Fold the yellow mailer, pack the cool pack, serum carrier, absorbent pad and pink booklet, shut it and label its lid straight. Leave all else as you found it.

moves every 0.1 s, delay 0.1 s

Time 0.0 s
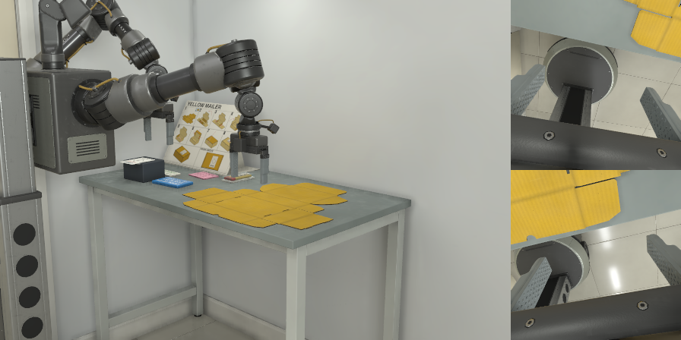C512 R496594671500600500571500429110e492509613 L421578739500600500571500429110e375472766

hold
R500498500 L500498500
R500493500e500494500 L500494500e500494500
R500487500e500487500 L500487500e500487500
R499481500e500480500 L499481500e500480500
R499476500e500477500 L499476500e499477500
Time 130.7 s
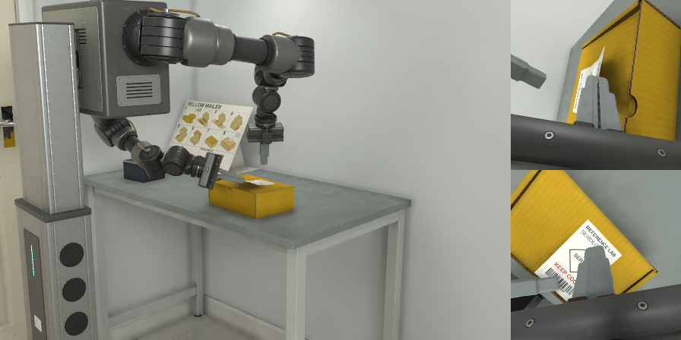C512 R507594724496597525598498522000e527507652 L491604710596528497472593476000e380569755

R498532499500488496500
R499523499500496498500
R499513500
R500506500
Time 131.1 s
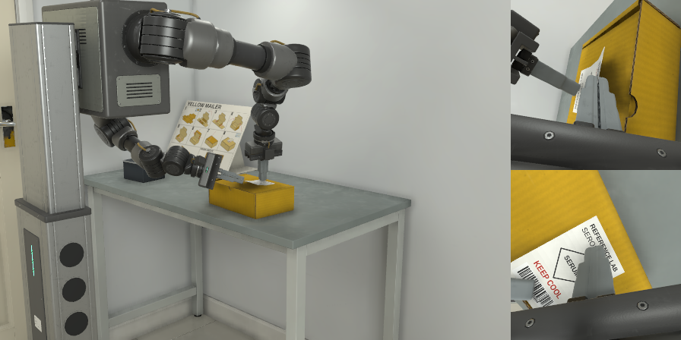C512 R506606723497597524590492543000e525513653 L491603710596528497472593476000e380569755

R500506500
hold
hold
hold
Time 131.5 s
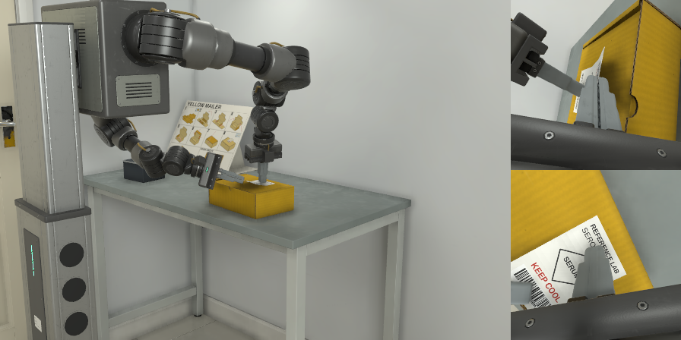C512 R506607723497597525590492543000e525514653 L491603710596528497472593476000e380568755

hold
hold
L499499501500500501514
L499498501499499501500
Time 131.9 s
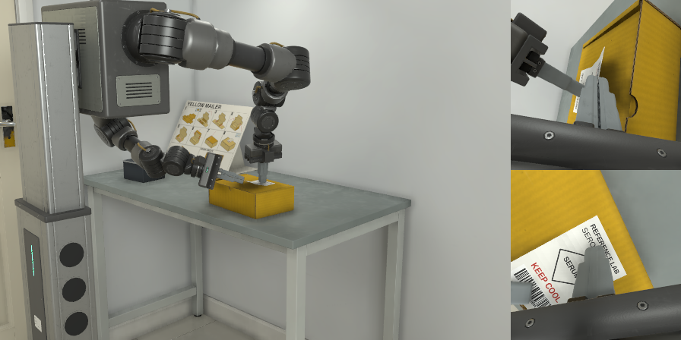C512 R506607723497597525590492543000e525514653 L491603710596528497472593476000e380569755

hold
R500504500 L497499501
R500498499 L486496502
R497493497 L472491503500500500524e479495510
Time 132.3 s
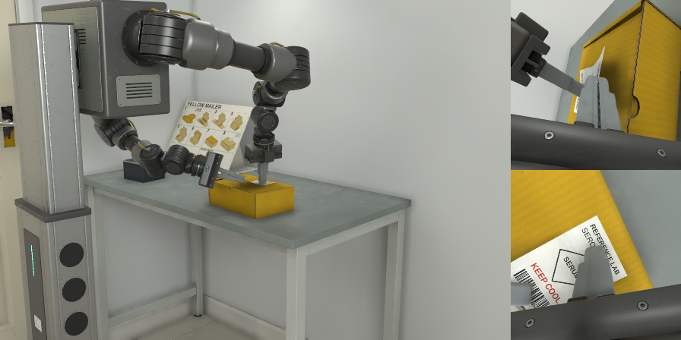C512 R506607723497597525590492543000e525514653 L491603711596529497472593475000e380568755

R485492489 L463485508
R475495480e507499490 L462479515501500500520
R479505482e504503493 L463474523
R492512492 L466471529500500500522
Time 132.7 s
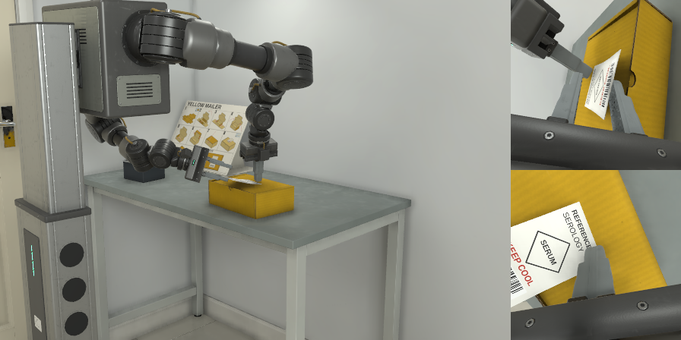C512 R501605719497597525590492543000e527513651 L478597714596529497471593475039e369565761

R500511500 L469471532
L474475528
R500504500 L484484517
L494494506
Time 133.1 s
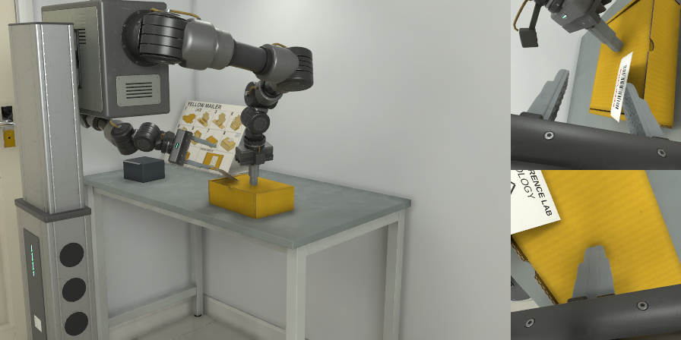C512 R499608717497597525590492543000e526515650 L465586725596529497471593476061e355553771

hold
R500503500
R499497500
R496491498
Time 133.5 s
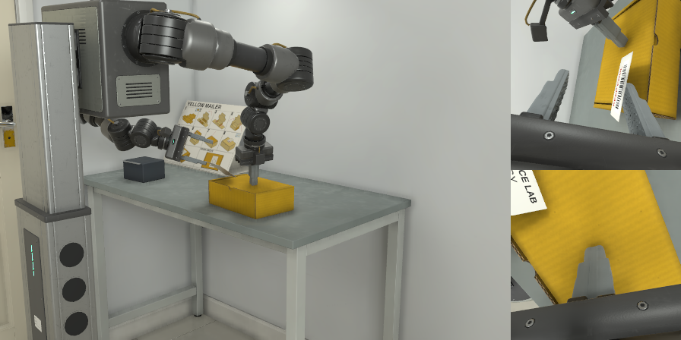C512 R499608717497597525590492543000e527515650 L464584726596529497471593476061e353551772

R485490489
R476496480
R480506482
R491513492
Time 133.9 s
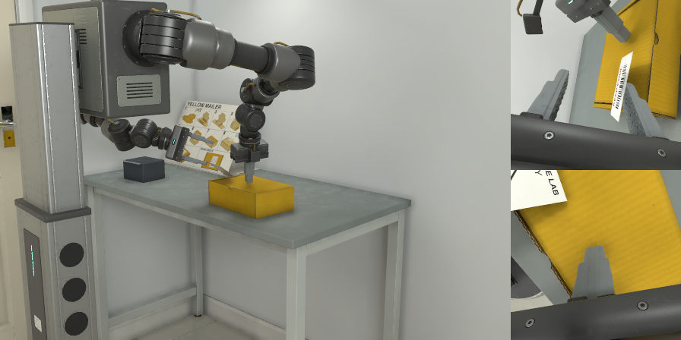C512 R494605713497597525590492543000e528514649 L464585727596529497471593475061e353551772

R499512499
hold
hold
hold
hold
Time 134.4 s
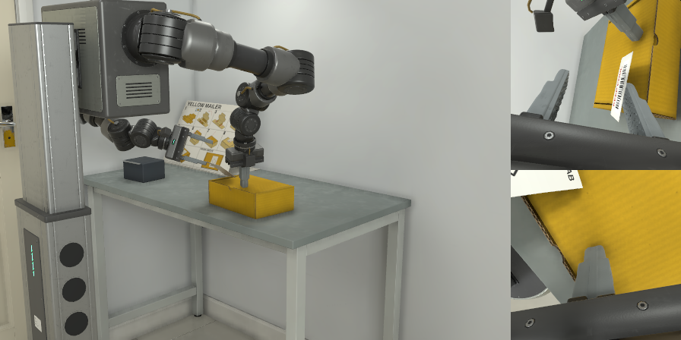C512 R491608711497597525590492543000e527517649 L464585726596529497471593476061e353551772

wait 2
R501487500
R504473497500500501513e507478497
R516468485499502502500
R529477468497505503528
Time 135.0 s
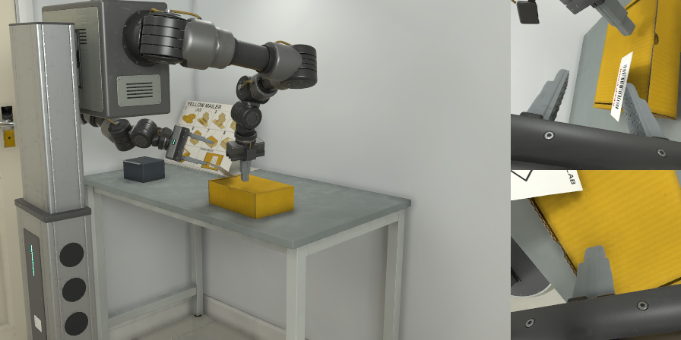C512 R492601710497597524590492543003e529513648 L464585727596529497471593475061e353551772

R539486456496507504500
R544493452496508504518
R546496452496508504500e521490445
R545497453496508504516e516490449
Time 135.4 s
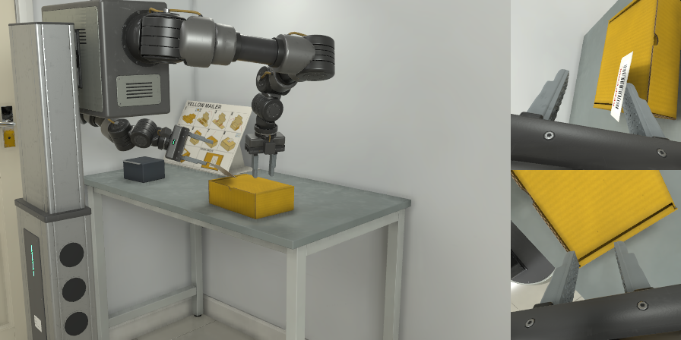C512 R508596693494598520594499534043e538507632 L464585726596529497471593476061e353551772

R544496452496508504500e513489448
R543496452496508504513
R541496455496507504500
R535497462496506504500
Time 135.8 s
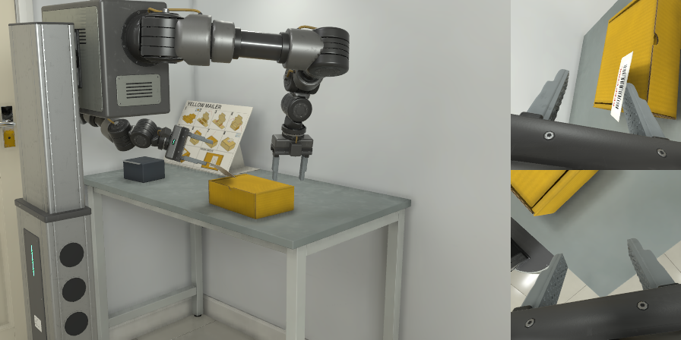C512 R526595674490598516597506523070e544503611 L464585726596529497471593475061e353551772

R521498477
R508499492
R500500500
hold
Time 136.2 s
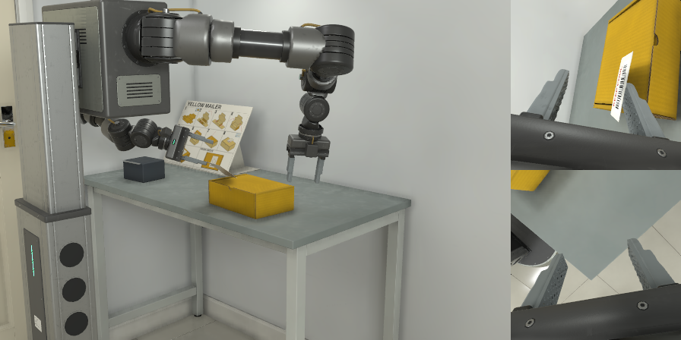C512 R534594666488598513598509519070e545502601 L464585726596529497471593476061e353551772

L500500500
hold
hold
hold
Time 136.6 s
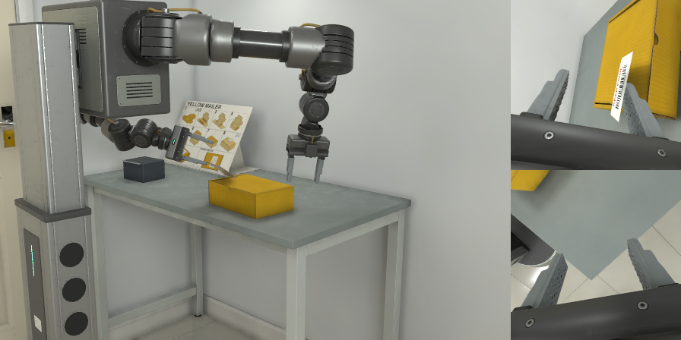C512 R534594666488598513598509519070e545502601 L464585726596529497471593475061e353551772

R499500500
hold
R500500499
hold
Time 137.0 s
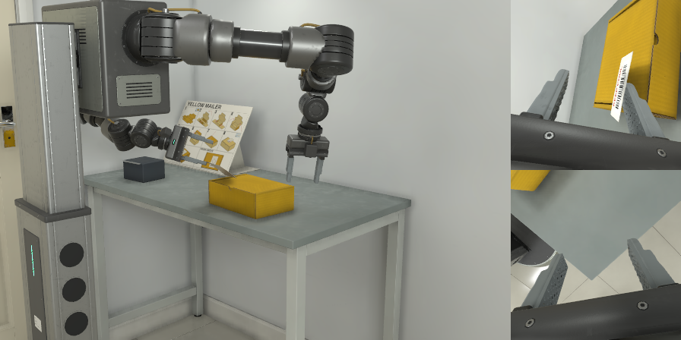C512 R534594666488598513598509519070e545502601 L464585727596529497471593475061e353551772

hold
R492497519501503499489 L500500500500500500460
R484495538502505499473 L500500500500500500460
R477492556502507499500e495500549 L500500501500500500460
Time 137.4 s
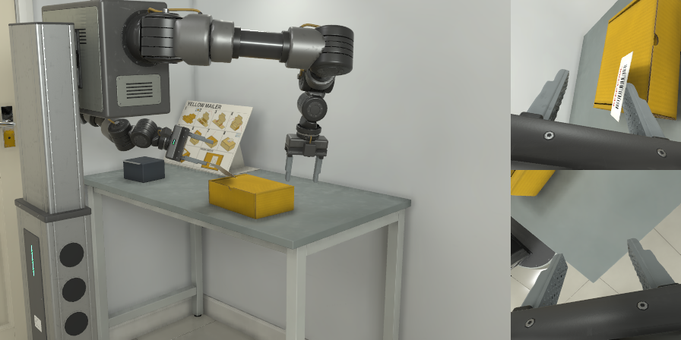C512 R532593671489598515598508517070e545502603 L464585726596529497471593476057e353551772

R474491563503508499460e492498554 L499500501500500500460
R473490566503508499473e488498556 L499500501500500500465
R472491565503508499472e484500556 L502500498500499500500
R473491565503508499500e480500558 L518501491501497501500e521512493
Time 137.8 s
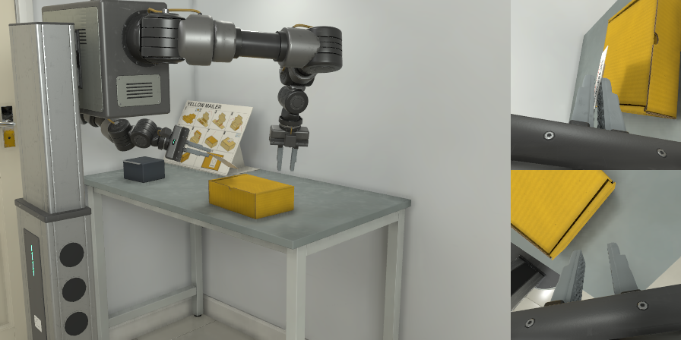C512 R521590695492598519600507507020e542502623 L464585727596529497471593476000e353551772

R473492563504508498487e476500555 L534504484502495501500e539525483
R476492559503508499500 L545504479502494501500
R479493551503507499500 L548505477502493502500
R488495531 L548504477502493502500
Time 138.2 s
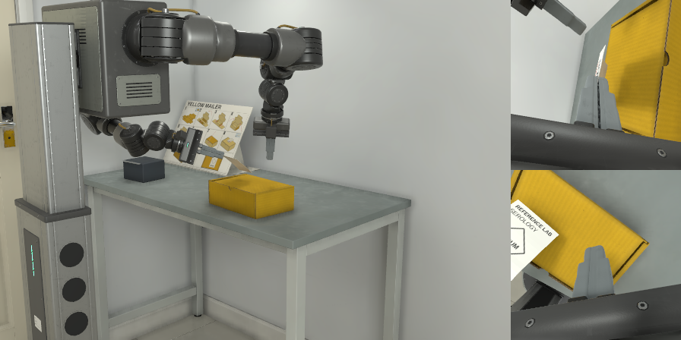C512 R510587720496597523600505496000e532502646 L477586721595530504472593476000e366559766

R494498512 L546507477502493502500e550525462
L533516483502495501500e534517470
L518524490502497501500e516512479
L503525495e502508488
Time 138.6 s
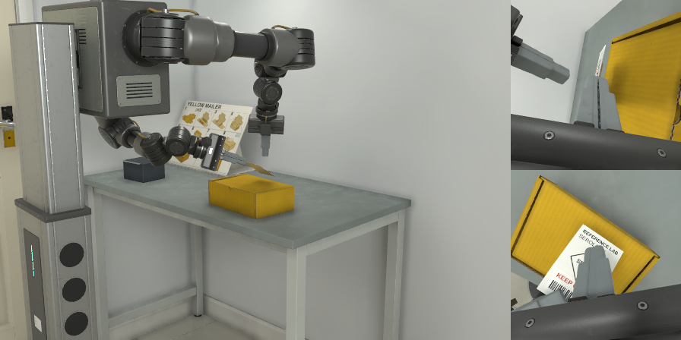C512 R508586725497597525600505494000e527502652 L494591713594532513472593476000e384569753

L495519496
L492515496
L494516496
L496516496
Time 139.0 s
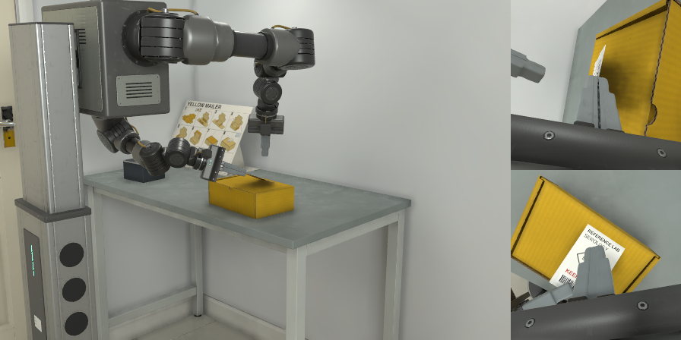C512 R508586725497597525600505494000e528502652 L492599711594532514471593476000e384572748

L497516497
L498510499
hold
hold
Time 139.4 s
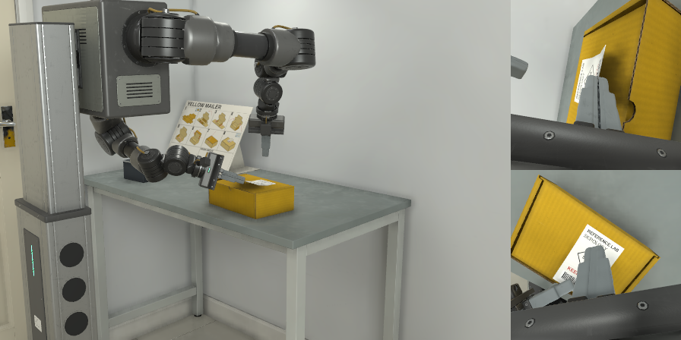C512 R508586725497597525600505494000e528502652 L492604710594532513471593476000e382574746

hold
R500512498501487497500
R499524497501474493500 L500500500
R498533495501467491500
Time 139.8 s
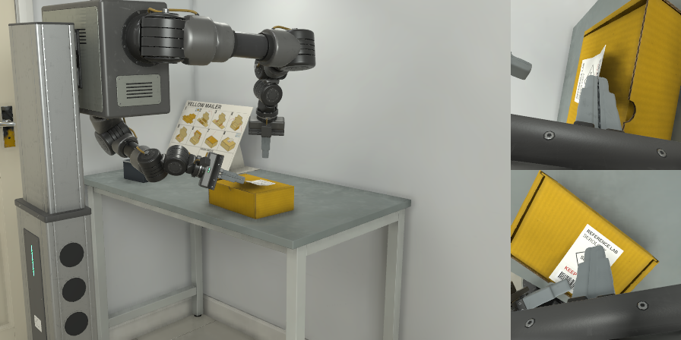C512 R508589724497597525600502505000e528502652 L491604710594532513471593476000e382574746

R498533497501468491500
R498534497500477494500e495513504
R499531498500487497500e495514503
R500521499e496511503
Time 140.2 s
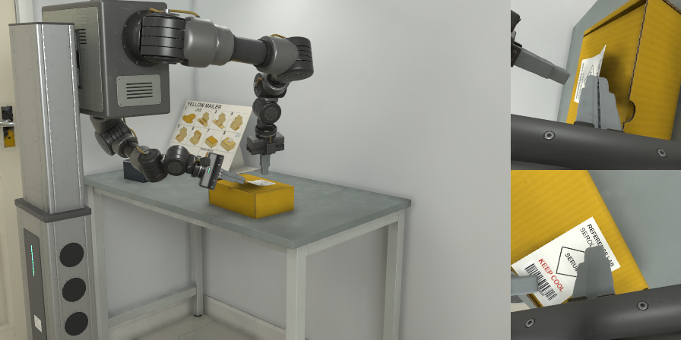C512 R507602723497597524591492541000e526508653 L492604710594532514471593476000e382574746

R500512500
R500506500
R500505500
R500506500
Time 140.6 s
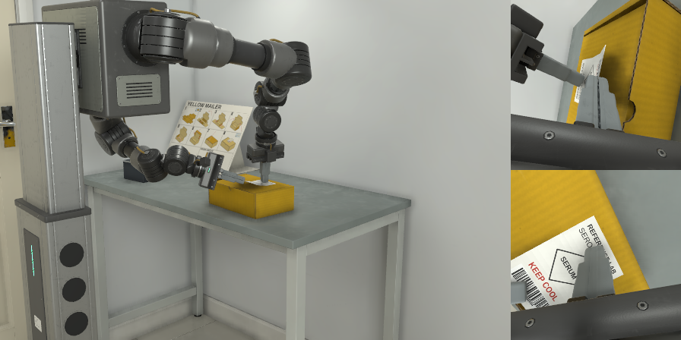C512 R507607723497597525590492543000e525511654 L491604710594532514471593476000e382574746

R500507500
R500508500500500500500
hold
hold
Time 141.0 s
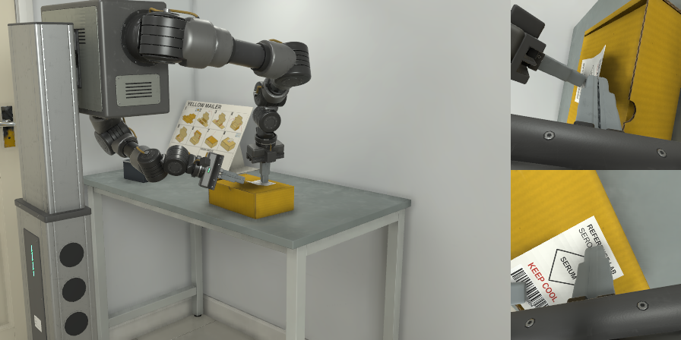C512 R507607723497597525590492544000e525512654 L492604710594532514472593476000e383574746

hold
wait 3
L500499500499500500514
L500498500
L500498500
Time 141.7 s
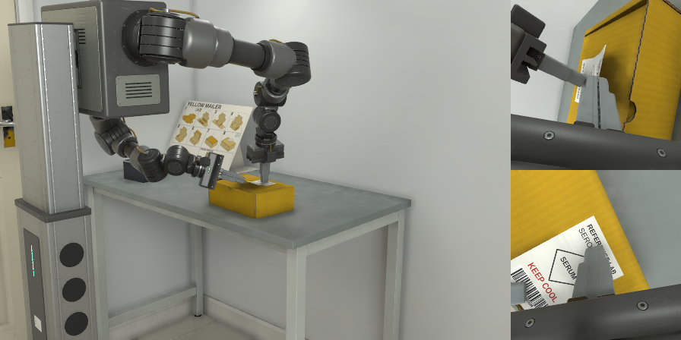C512 R507607723497597525590492544000e525512654 L492603710594532514472593476007e383574746

hold
L501500501
hold
L500500500
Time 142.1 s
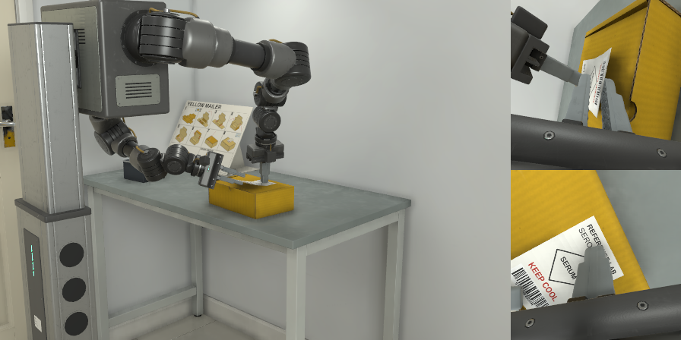C512 R507607723497597525590491544000e525512654 L491603710594532513472593475014e382574746

L498499499
L497499498
L497499498
L497499497
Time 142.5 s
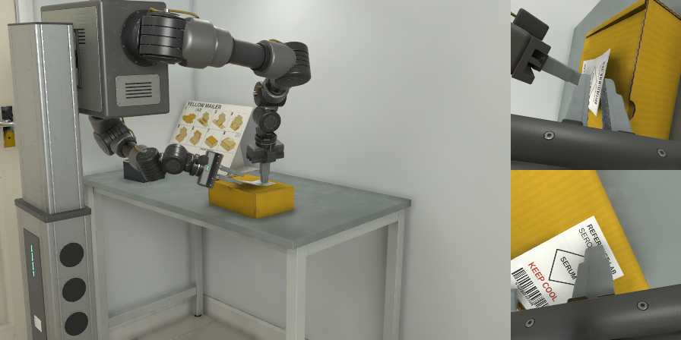C512 R507607723497597525590491544000e525512654 L490602709594532513472593476014e382574746

L496498497
L496498497
L497498497
L497499497
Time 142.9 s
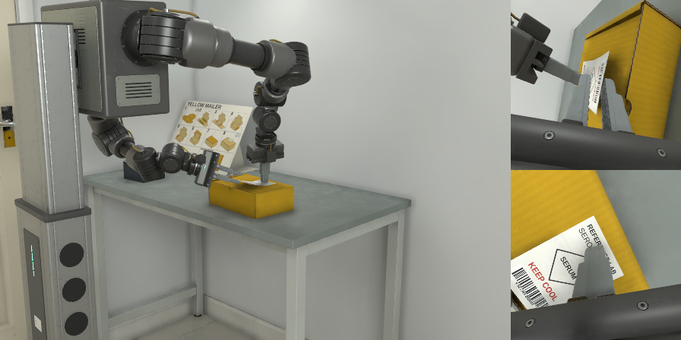C512 R507607723497597525590491544000e525512654 L488601708594532513472593475014e381575745

L497498497
L496499498
L496499497
L497499498
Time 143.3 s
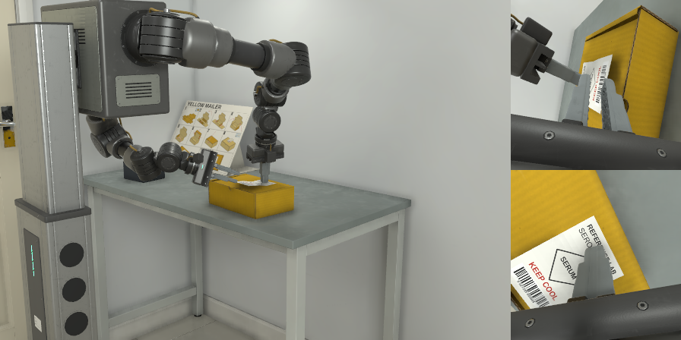C512 R507607723497597525590492544000e525512654 L487600706594532513472593475014e380576744

hold
hold
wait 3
L502501501
hold
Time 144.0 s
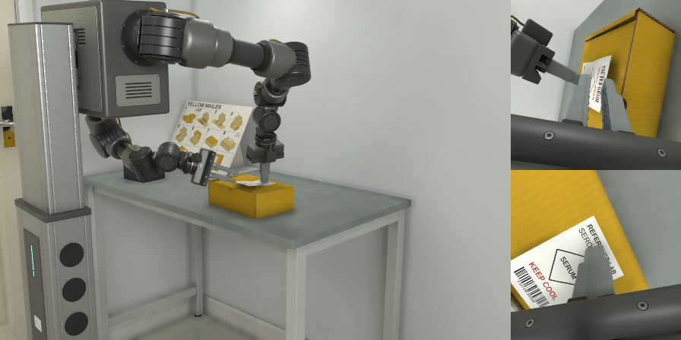C512 R507607723497597525590491544000e525512654 L486600706594532513472593475014e379576744

L502501501
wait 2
R499497499 L485492503500500500503e491499505
R497487497 L470483506500500500525e478498510
R486486489 L463476514e470492517
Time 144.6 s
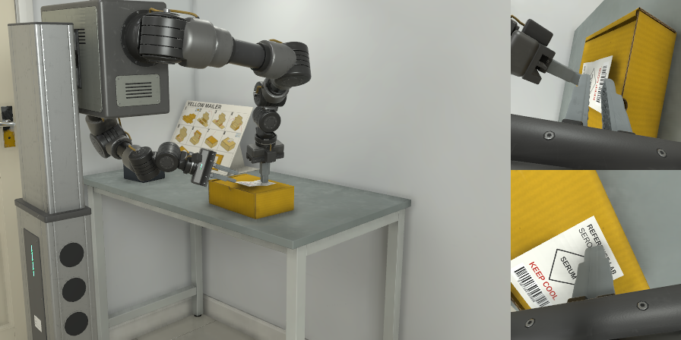C512 R507607723497597525590492544000e525512654 L485599706594532514472593475014e378576744

R475492480 L465471523500500500535e470486524
R478503483 L468470528e471481528
R491509493 L474473527e473480527
R500511500 L485483518e483486516
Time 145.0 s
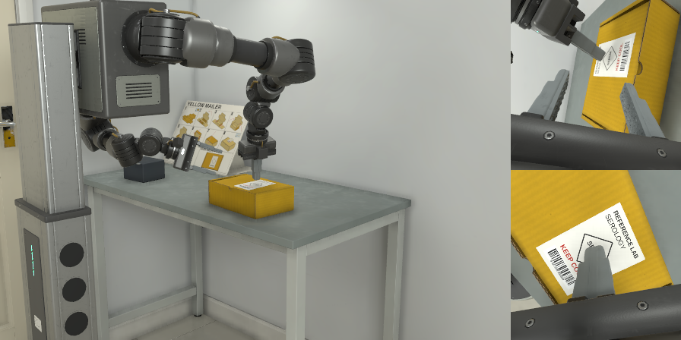C512 R500604717497597525590492544000e527510651 L470588714594533513471593475061e366571753

R501510500 L495494508
R500509499
R500508499
R500507499
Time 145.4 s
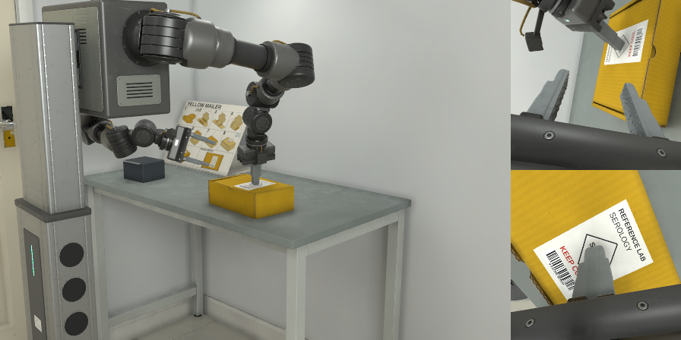C512 R500607717497597525590492543000e527512651 L466584718594533513471593475061e362567757

hold
hold
hold
hold
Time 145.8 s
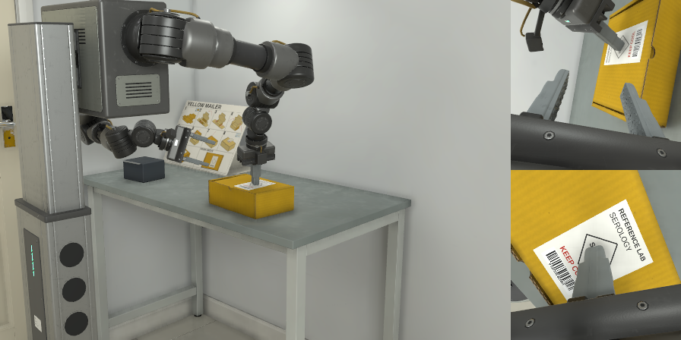C512 R500608717497597525590491543000e527513651 L466584718594532513471593475061e362568757

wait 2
R500505499
R499496498
R497486496
R486485488
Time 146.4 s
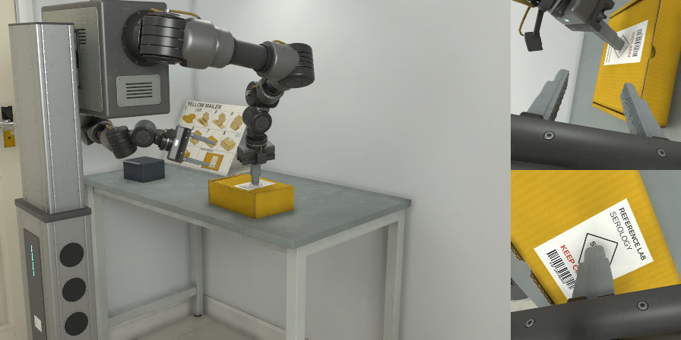C512 R500607717497597525590492544000e527512651 L466584718594533513471593475061e362568757

R476493480
R478503483e501504497
R491508493e499504500
R499510499
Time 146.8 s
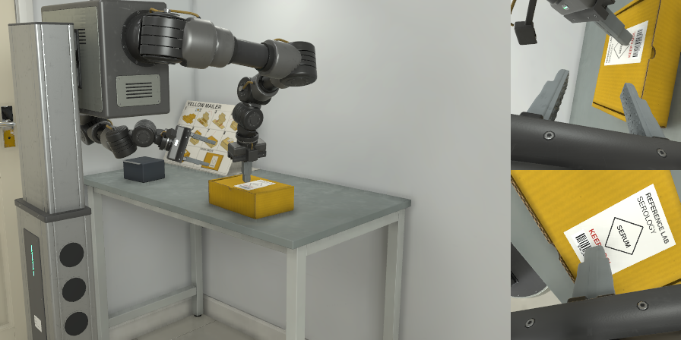C512 R493604711497597525590492543000e528511649 L466584718594532513471593475061e362568757

R501511500
R500510500
R500509500
hold
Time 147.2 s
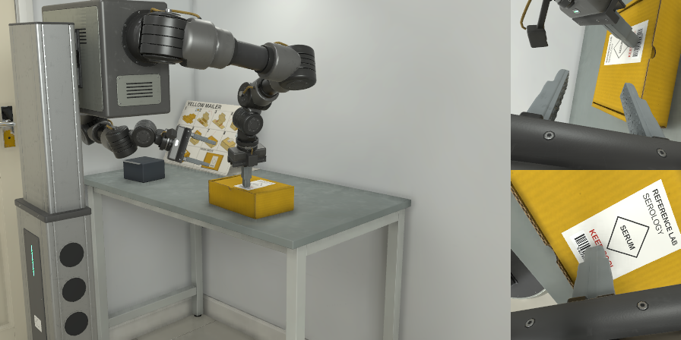C512 R493608711497597525590492543000e528513649 L466584718594532513471593475061e362567757

R500507500
hold
hold
hold
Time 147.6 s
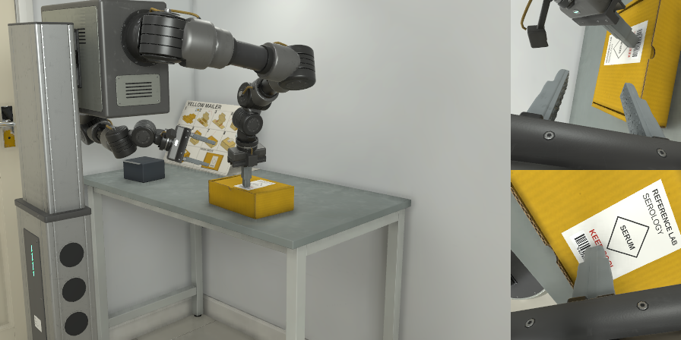C512 R493608711497597525590492543000e528514649 L466584718594532513471593475061e362567757

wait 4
R500497501
R504489503
R518488512
R532493519
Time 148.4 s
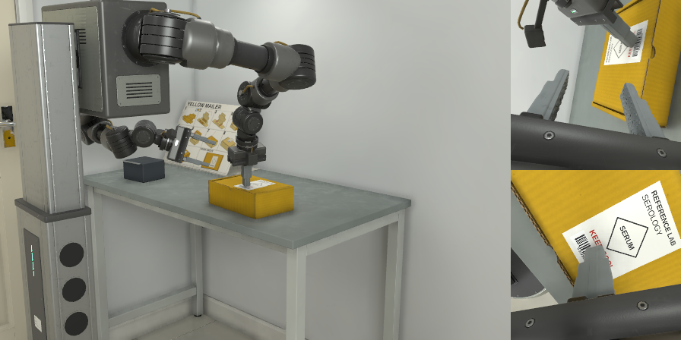C512 R493606711497597525590492544000e528513649 L466584718594533513471593475061e362568757

R538498523e498493505
R536500522e496494508
R524502515
R509506506
